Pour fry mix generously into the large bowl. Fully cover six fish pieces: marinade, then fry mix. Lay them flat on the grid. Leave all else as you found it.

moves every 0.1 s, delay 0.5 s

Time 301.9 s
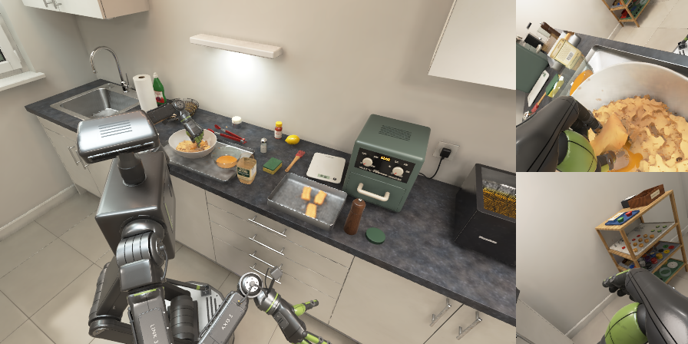C539 R544699330590542513515500401096t515488623i521606624m504606626r487607621l473601604e449695292 L418714572510599510430500571010t515471624i515437625m506455562r490458556l478458551e356665528

L513513514509500492500t500492498i501510497
L518509517513500488500t501490498i502512497m500500499r500500499l500500499
L517501516515500486500i502513496m500499498r500499498l500499499
L514492513515500486500t501489497i502513496
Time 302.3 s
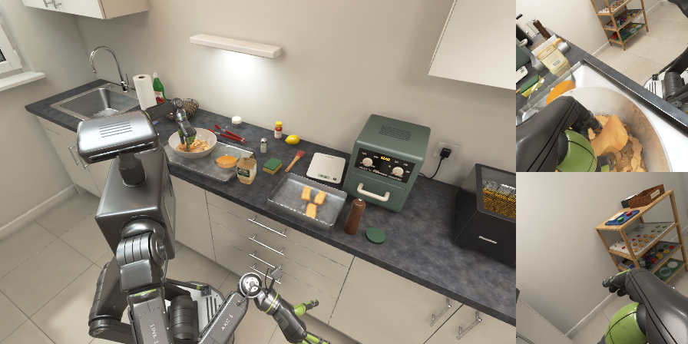C539 R544699330590542513515500401096t515488623i521606624m504606626r487607621l473601604e449695292 L404714564487598487430500571011t515472624i515437626m506456565r490458558l479459553e357661529

L513483504509500487500t501491498l500499499
L516477491500499489500t501492498i501511497m500500499
L521482480493499489500e497511496
L526495474489500487500t500494499i500509498
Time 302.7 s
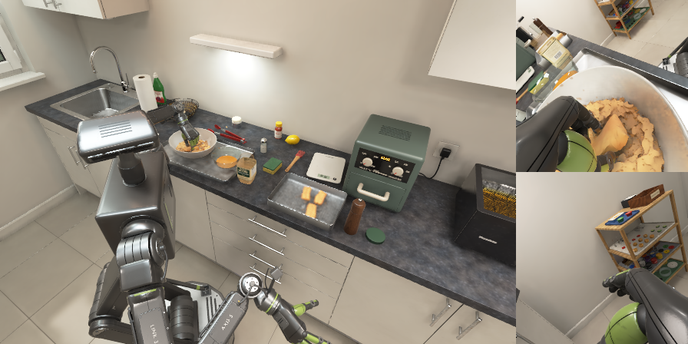C539 R544699330590542513515500401096t515488623i521606624m504606626r487607621l473601604e449695292 L410720571501600501430500571010t515471624i516437626m507456565r490458558l479459552e357663529

L522508477491501490500t500493498i501510497m500500501l500501500
L512519488t500494499i501509498r500500501
L499522500502500502500t500495499i501508498m500501502r500501501l501501501
L489516510507499508500t500496499i501507498m500501503r500501502l501501502
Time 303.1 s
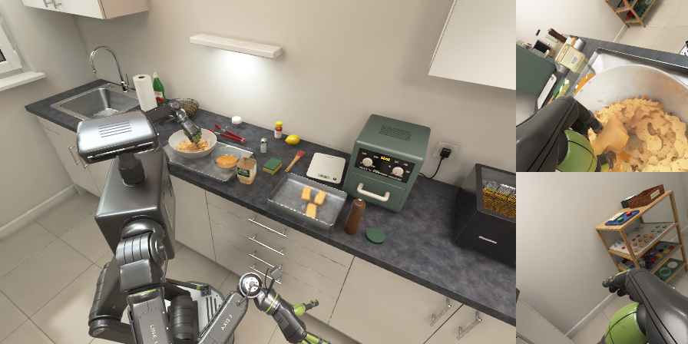C539 R543699330590542513515500401096t515488623i521606624m504606626r487607621l473601604e449695292 L418712570519598509430507571010t515471624i516438626m507455563r490457556l478458551e353666526

L483509516510499510500t500496499i501507498m500501504r500501503l501501503
L481504518510500510500t500497500i501506499m500500504r500501504l501501503
L483494516507500507500t500496499m500500504l500501503
L489479511503500503500t501494499i501509498m500500502
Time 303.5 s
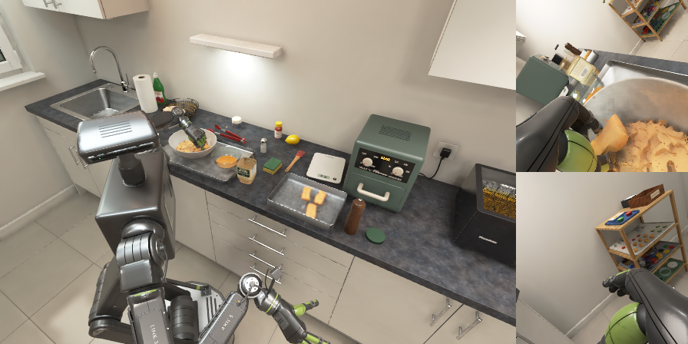C539 R544699330590542513515500401096t515488623i521606624m504606626r487607621l473601604e449695292 L425717563529596500432521570011t515472624i515437626m507455563r490457557l478459551e353671525

L488472512503500504500t501494499i501509498
L481477518507500507500t501495499i501508498
L475488524510500510500t500496499i501507498
L472500528511500511500m500500501r500501501l501500501
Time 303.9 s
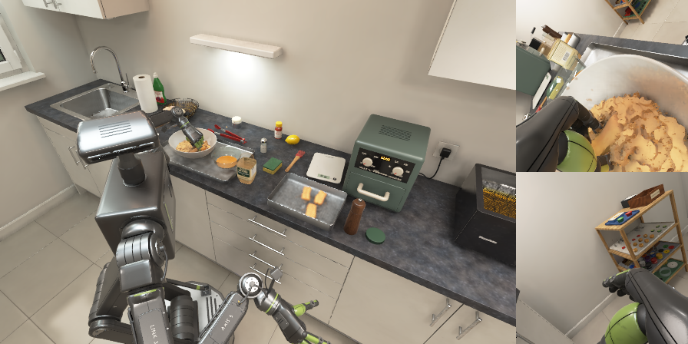C539 R544699330590542513515500401096t515488623i521606624m504606626r487607621l473601604e449695292 L417721570516598513430502571012t515473625i515436626m507456568r490459560l479460554e352669525

L478512523508500509500t500496499i501506498m500500502
L490521511r500500502
L502521498498500498500t501494499i501508498r500500501
L512514488494500493500t501493499i501509498m500500499r500500499
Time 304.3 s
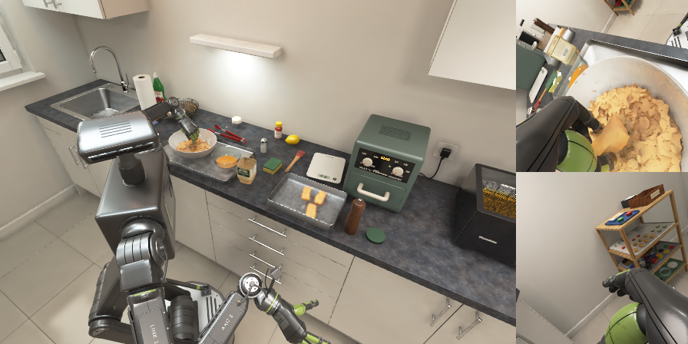C539 R544699330590542513515500401096t515488623i521606624m504606626r487607621l473601604e449695292 L410711578509597521430491571012t515473625i515436626m507456569r490459561l478461556e353664526

L516508483492500491500t501492499i501511498m500500498r500500498l500499498
L519505481490500490500t501490498i501512497m500500497r500500497
L519498481492500492500m500500497r500500497l500500498
L518492482496500496500t500492498i501509498m500500497l500499498
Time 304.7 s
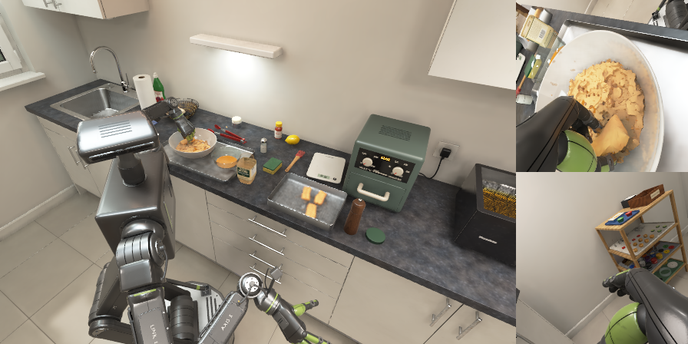C539 R544699330590542513515500401096t515488623i521606624m504606626r487607621l473601604e449695292 L402718586499596529432478570012t515473625i516436626m507456571r490459563l479461557e354662527

L514482487495500501500t500493498i501508498r500499498
L507472495491500506500t500495499i501507498m500500499r500499500
L502469502488500512500i501507498m500500501l501501501
L502471504485500515500t500496499i501506498m499500503r500500502l501501502
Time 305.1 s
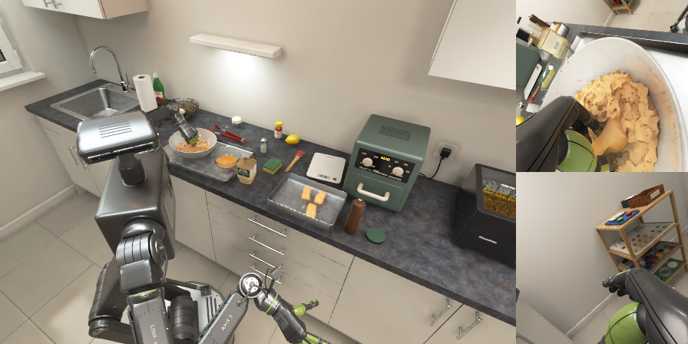C539 R544699330590542513515500401096t515488623i521606624m504606626r487607621l473601604e449695292 L410721578512598517430496571010t515472625i515438626m507456569r490459561l479460555e354666527

L505477505487500513500r500501503
L508485508t500496499i501506499m500500503l500500502
L503495502m500500502r500501502l500500502
L490504489t501495499i501507498m500500502
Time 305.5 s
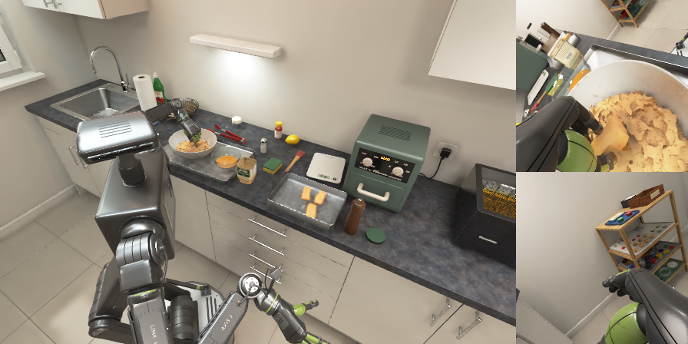C539 R544699330590542513515500401096t515488623i521606624m504606626r487607621l473601604e449695292 L414712574507599507430500571011t515472625i515437626m507456566r490459559l478459553e356664528

L487502487500500500500i501508498
L497492498
L505489505t500495499r499500501
hold
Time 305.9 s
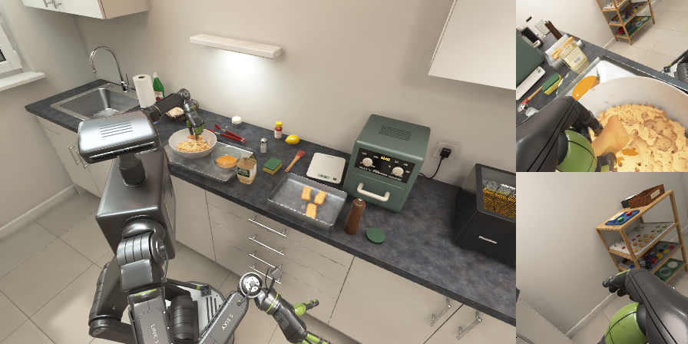C539 R544699330590543513515500401096t515488623i521606624m504606626r487607621l473601604e449695292 L416704576493599493430500571012t515473625i515435627m506456570r491459562l479460556e368658536

Lr500499500
L500499499
hold
hold
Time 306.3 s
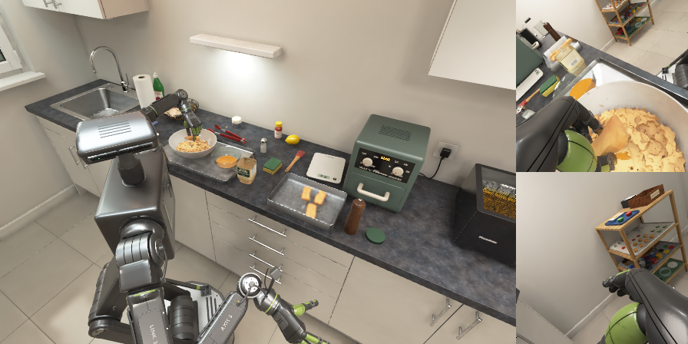C539 R543699330590542513515500401096t515488623i521606624m504606626r487607621l473601604e449695292 L413703574493600493429500571012t515473625i515436626m506456571r491460563l479460557e365659534

hold
hold
hold
hold
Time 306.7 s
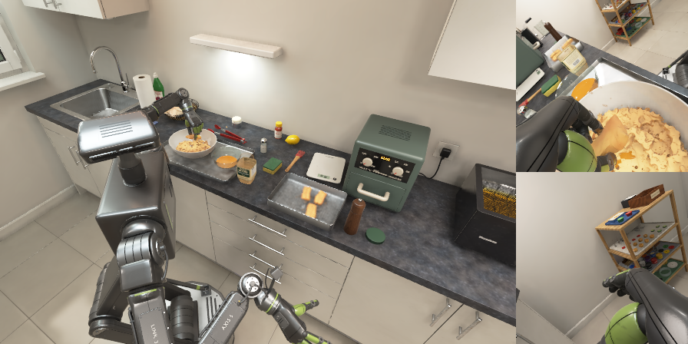C539 R544699330590542513515500401096t515488623i521606624m504606626r487607621l473601604e449695292 L414703575493599493430500571012t515473625i515436626m506456571r490459563l479460557e366658535

L503484498
L507468495501498499500
L512457492502497499500
Re500499500 L519454490502497499500e504490502
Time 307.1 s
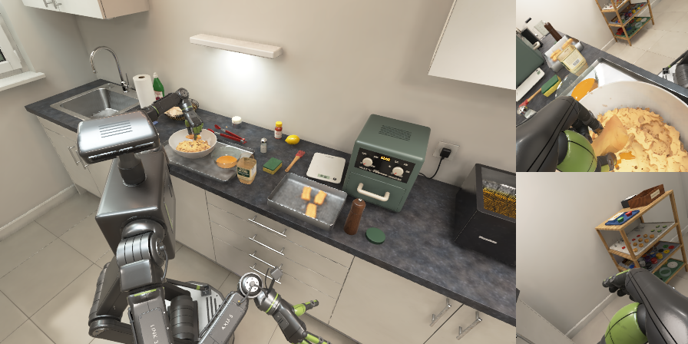C539 R544699330590542513515500401096t515488623i521606624m504606626r487607621l473601604e449695292 L414703575493599493430500571012t515473625i515436626m506456571r490459563l479460557e366658535

L538468487502497499500e511488504
L556485485502496499500
L564494485502496498500
L565498483502496498500
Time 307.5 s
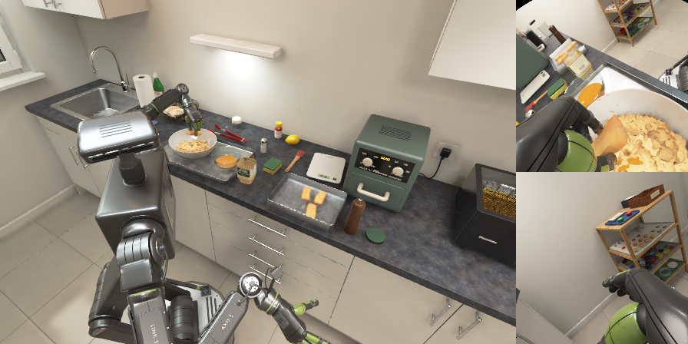C539 R544699330590542513515500401096t515488623i521606624m504606626r487607621l473601604e449695292 L416694574494600494428500570012t515473625i515436626m506456571r490459563l479460557e366658535

L564499478502495498500
L561499473503495498500
L558499468503495498500
L557499464503495497500
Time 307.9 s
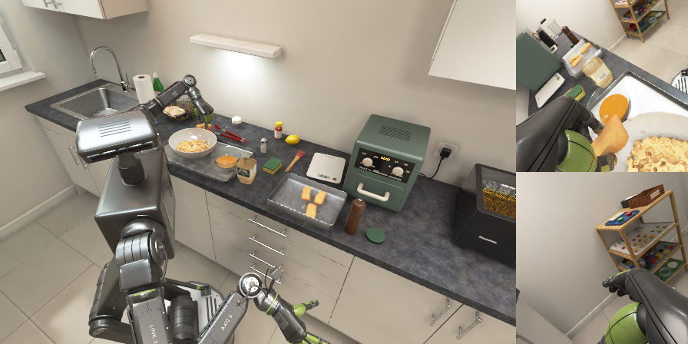C539 R544699330590542513515500401096t515488623i521606624m504606626r487607621l473601604e449694292 L435683568496600497425499566012t515473625i515436626m506456571r490459563l479460557e371654537

L555499461504494497500
L553499458504494497500
L552499456503495497500
L551499456503495497500
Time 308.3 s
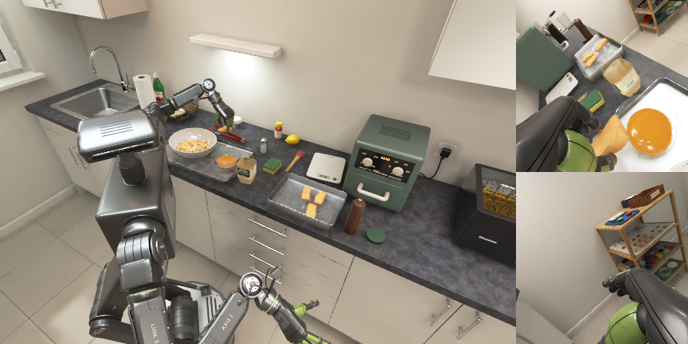C539 R544699330590543513515500401096t515488623i521606624m504606626r487607621l473601604e449694292 L463683558498600501420498560012t515473625i515436626m506456571r490459563l479460557e382654541

L550499455504494497500
L549499453504494498500
L548499453503494498500e548496492
L548499453504494497500e551493488
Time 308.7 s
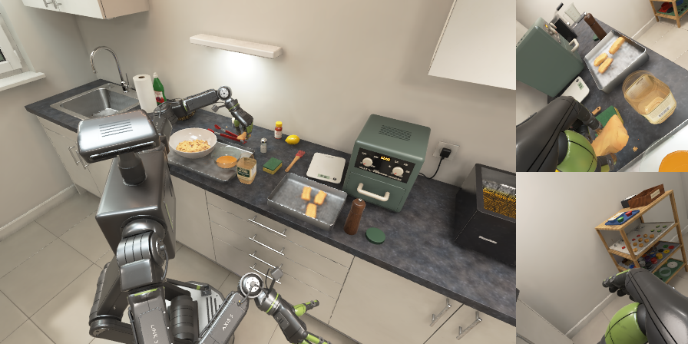C539 R544699330590543513515500401096t515488623i521606624m504606626r487607621l473601604e449694292 L485683543501600506416498554012t515473625i515436626m506456571r490459563l479460557e395654543

L548499453504495497500e551493484
L547501454504495497500e553495479
L545506457504495497500
L540516462503495498500
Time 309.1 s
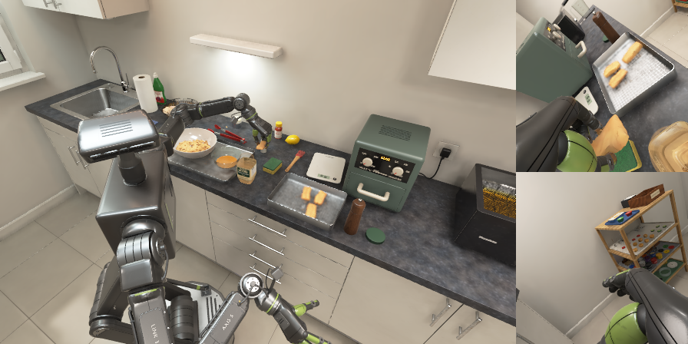C539 R544699330589543513515500401096t515488623i521606624m504606626r487607621l473601604e449694292 L510683521503599511411498546012t515473625i515436626m506456571r490459563l479460557e414654543

L526531476
L512543490501499499500
L503549499
L501549501e502518498
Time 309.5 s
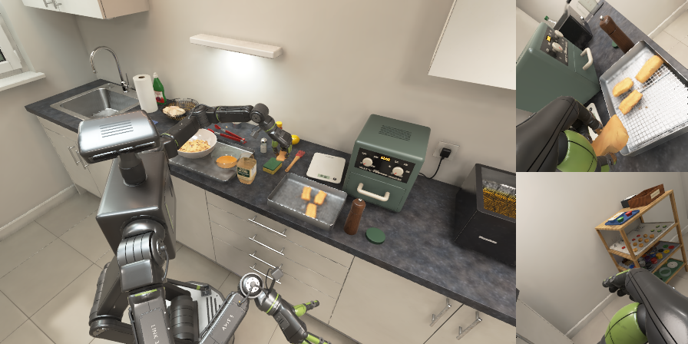C539 R544699329590543513515500401096t515488623i521606624m504606626r487607621l473601604e449694292 L531684500506598517408499539012t515473625i515436626m506456571r490459563l479460557e437651536

L501543500
L501535500501500499500
L500526501
L499519502
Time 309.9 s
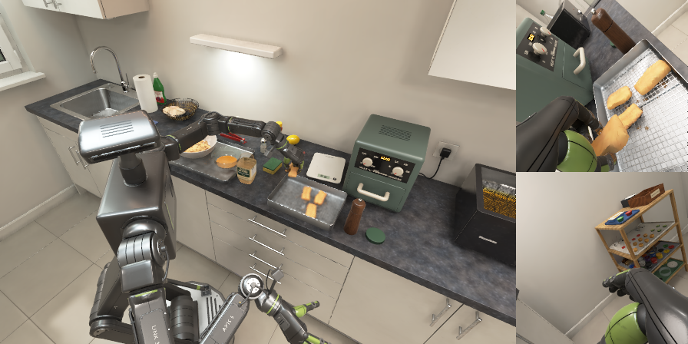C539 R544699329589543513515500401096t515488623i521606624m504606626r487607621l473601604e449694292 L541699491506598519406499535012t515473625i515436626m506456571r490459563l479460557e450656528

L498509502
L498502501
hold
hold
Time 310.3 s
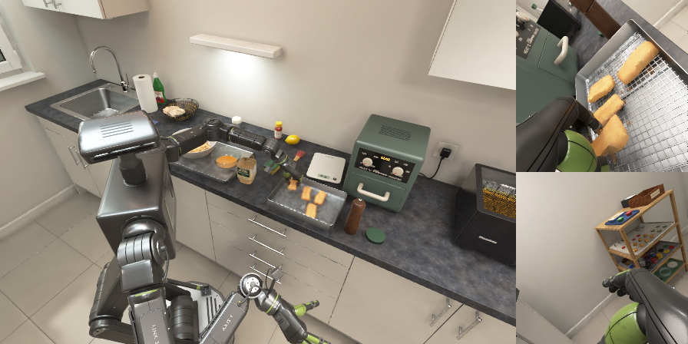C539 R544699330590543513515500401096t515488623i521606624m504606626r487607621l473601604e449694292 L542715490507598519407500535012t515473625i515436626m506456571r490459563l479460557e450663527

hold
hold
hold
hold
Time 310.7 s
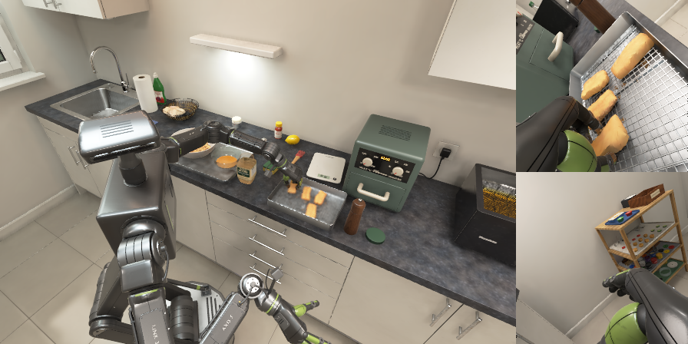C539 R544699329590543513515500401096t515488623i521606624m504606626r487607621l473601604e449694292 L542720490507598520406500535012t515473625i515436626m506456571r490459563l479460557e450666527

hold
Lr500500501
Lt500498500i500503499m500500501l500501501
Lt500504500i500495499m500500502r500500502
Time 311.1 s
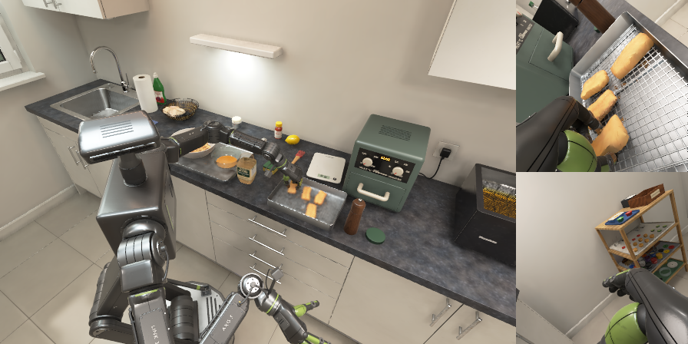C539 R544699329589543513515500401096t515488623i521606624m504606626r487607621l473601604e449694292 L542720490507598520406500535012t515473625i515436626m506456571r490459563l479460557e450666527

Lt500509500i500489499m500500502l500500502
Lt500509499i500490499m500500502r500500502l500500502
Li500492499r500501501
Lt500502500i500497500
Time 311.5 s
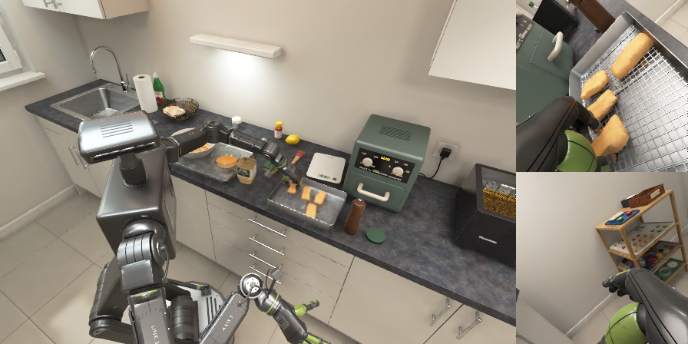C539 R544699329589543513515500401096t515488623i521606624m504606626r487607621l473601604e449694292 L542720490507598520407500535012t515473625i515436626m506456571r490459563l479460557e450666527

hold
Li500501500
hold
L499498500
